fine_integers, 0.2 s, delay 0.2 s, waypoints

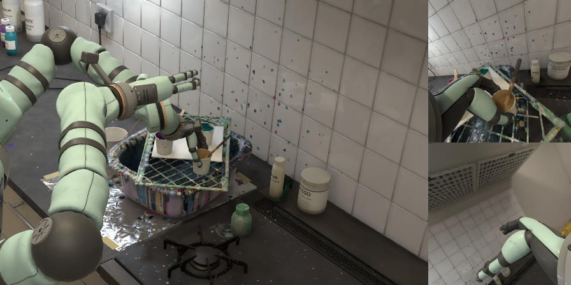R 423 53 506, 32 93 -19, 95 -29 15, 81, tips 13 -10 103, 18 89 104, 3 90 105. L 536 338 154, 40 -14 -91, -32 -95 1, 42, tips 13 -12 105, 18 -66 105, 3 -65 105. Camera 323 -1097 1052, 14 85 -51, 99 -13 6
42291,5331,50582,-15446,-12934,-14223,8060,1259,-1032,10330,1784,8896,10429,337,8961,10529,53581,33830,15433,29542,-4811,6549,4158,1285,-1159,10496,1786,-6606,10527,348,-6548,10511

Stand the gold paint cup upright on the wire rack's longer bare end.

42277,5407,50546,-15437,-12933,-14233,8060,1258,-1031,10331,1784,8896,10429,337,8960,10529,53562,33956,15501,29544,-4804,6551,4654,1306,-870,10504,1788,-6904,10537,347,-6824,10525
